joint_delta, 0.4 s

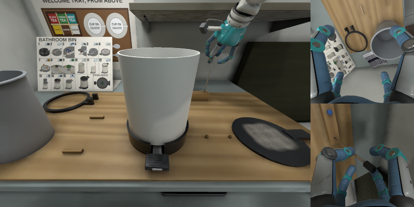R joints 81 54 -75 90 64 -64 106, 628 -230 200, 57 2 -82, 58 -72 38, 38, tips 0 -26 123, 26 0 123, 0 26 123, -26 0 123. L joints 98 75 -61 111 -74 99 -95, 424 270 385, 22 0 -98, -89 -42 -20, 116, tips 0 64 123, 65 0 123, 0 -65 123, -65 0 123. Torso joints 515. Base. Head 0 32. Camera 166 0 272, 85 0 -52, 0 -100 0

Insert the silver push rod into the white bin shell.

R500501500501500500501484t500508500i491500500m500491500r508500500 L500500500500500500500501i500500500m500500500r500500500 B500500500
